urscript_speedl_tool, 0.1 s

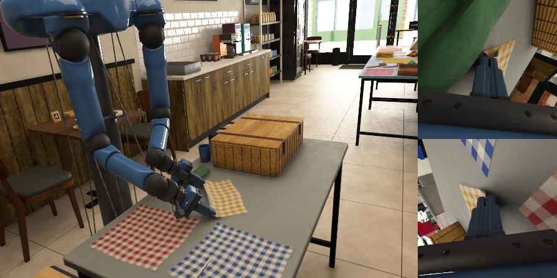R -39 632 971, 77 62 13, -61 78 -10, 2. L -79 632 1207, 78 61 13, 60 -79 11, 2. Base. Camera 1451, -3 34 94, 100 7 0

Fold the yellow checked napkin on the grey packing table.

speedl(in_tool([0.000, -0.010, -0.008, 0.04, 0.00, 0.00]), a=5) # right
rq_move(220) # right
speedl(in_tool([-0.001, 0.011, -0.008, 0.00, 0.00, 0.00]), a=5) # left
rq_move(221) # left
set_base([0.000, 0.000, 0.00])
